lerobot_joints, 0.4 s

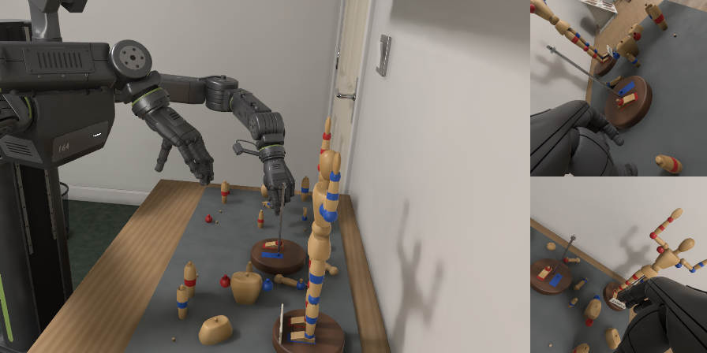R joints 131 53 -116 112 -96 68 -120, 529 -207 243, 0 0 -100, 100 0 0, 81, tips 13 -10 103, 18 89 104, 3 90 105, -11 90 102, -24 88 86. L joints 86 30 -91 79 86 -49 -8, 624 62 72, 9 6 -99, -56 83 0, 14, tips 13 -21 104, 13 -58 105, 5 -37 62, -8 -34 55, -18 -32 50. Torso joints 582. Base. Camera 892 -852 538, -29 88 -38, 94 33 6
{"right_j1.pos": 131.0, "right_j2.pos": 52.7, "right_j3.pos": -115.5, "right_j4.pos": 111.8, "right_j5.pos": -96.4, "right_j6.pos": 68.3, "right_j7.pos": -120.2, "right_grip.pos": 100, "right_thumb_x.pos": 12.5, "right_thumb_y.pos": -10.4, "right_thumb_z.pos": 103.3, "right_index_x.pos": 17.8, "right_index_y.pos": 89.0, "right_index_z.pos": 104.3, "right_middle_x.pos": 3.3, "right_middle_y.pos": 89.6, "right_middle_z.pos": 105.3, "right_ring_x.pos": -10.6, "right_ring_y.pos": 89.9, "right_ring_z.pos": 102.2, "right_little_x.pos": -23.7, "right_little_y.pos": 87.8, "right_little_z.pos": 85.8, "left_j1.pos": 86.5, "left_j2.pos": 30.3, "left_j3.pos": -91.1, "left_j4.pos": 79.4, "left_j5.pos": 86.2, "left_j6.pos": -49.0, "left_j7.pos": -8.2, "left_grip.pos": 17, "left_thumb_x.pos": 12.9, "left_thumb_y.pos": -21.3, "left_thumb_z.pos": 104.0, "left_index_x.pos": 12.6, "left_index_y.pos": -58.2, "left_index_z.pos": 105.5, "left_middle_x.pos": 5.0, "left_middle_y.pos": -36.6, "left_middle_z.pos": 62.2, "left_ring_x.pos": -8.0, "left_ring_y.pos": -33.7, "left_ring_z.pos": 55.3, "left_little_x.pos": -17.8, "left_little_y.pos": -32.3, "left_little_z.pos": 49.7, "t1.pos": 582.3, "forward.pos": 0.0, "left.pos": 0.0, "turn_left.pos": 0.0}

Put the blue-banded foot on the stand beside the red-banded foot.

{"right_j1.pos": 130.8, "right_j2.pos": 52.7, "right_j3.pos": -115.6, "right_j4.pos": 112.0, "right_j5.pos": -96.7, "right_j6.pos": 68.1, "right_j7.pos": -119.9, "right_grip.pos": 100, "right_thumb_x.pos": 12.5, "right_thumb_y.pos": -10.3, "right_thumb_z.pos": 103.3, "right_index_x.pos": 17.8, "right_index_y.pos": 89.0, "right_index_z.pos": 104.3, "right_middle_x.pos": 3.3, "right_middle_y.pos": 89.6, "right_middle_z.pos": 105.3, "right_ring_x.pos": -10.6, "right_ring_y.pos": 89.9, "right_ring_z.pos": 102.2, "right_little_x.pos": -23.7, "right_little_y.pos": 87.8, "right_little_z.pos": 85.8, "left_j1.pos": 82.8, "left_j2.pos": 35.7, "left_j3.pos": -87.7, "left_j4.pos": 81.8, "left_j5.pos": 93.3, "left_j6.pos": -49.0, "left_j7.pos": -36.9, "left_grip.pos": 17, "left_thumb_x.pos": 13.1, "left_thumb_y.pos": -21.0, "left_thumb_z.pos": 104.1, "left_index_x.pos": 12.5, "left_index_y.pos": -57.7, "left_index_z.pos": 105.4, "left_middle_x.pos": 4.7, "left_middle_y.pos": -36.9, "left_middle_z.pos": 61.5, "left_ring_x.pos": -8.0, "left_ring_y.pos": -33.6, "left_ring_z.pos": 54.6, "left_little_x.pos": -17.5, "left_little_y.pos": -32.4, "left_little_z.pos": 49.2, "t1.pos": 584.4, "forward.pos": -0.1, "left.pos": -0.1, "turn_left.pos": 0.0}
